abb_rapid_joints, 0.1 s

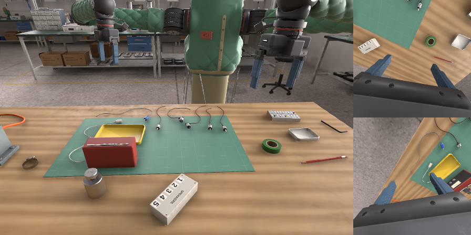R joints 115 83 -104 129 -87 92 -103, 569 -444 1065, 12 -2 -99, 50 87 4, 89. L joints 98 41 -87 98 -86 92 -99, 823 164 1087, 8 -4 -100, -40 92 -7, 105. Torso joints 629. Camera 1365 -8 1276, -85 -15 -51, -17 99 0
T_ROB_R: MoveAbsJ [114.7,82.5,-103.6,129.4,-86.9,92.5,-103.5], vmax, fine, tool0;
T_ROB_R: g_MoveTo 89.1;
T_ROB_L: MoveAbsJ [97.7,41.3,-87.5,97.9,-85.8,91.9,-99.5], vmax, fine, tool0;
T_ROB_L: g_MoveTo 105.0;
Set_torso [629.4];

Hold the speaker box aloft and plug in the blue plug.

T_ROB_R: MoveAbsJ [114.6,81.9,-105.3,131.6,-91.4,88.9,-83.1], vmax, fine, tool0;
T_ROB_R: g_MoveTo 83.1;
T_ROB_L: MoveAbsJ [96.8,39.7,-88.1,96.9,-88.5,87.7,-84.9], vmax, fine, tool0;
T_ROB_L: g_MoveTo 101.0;
Set_torso [630.7];
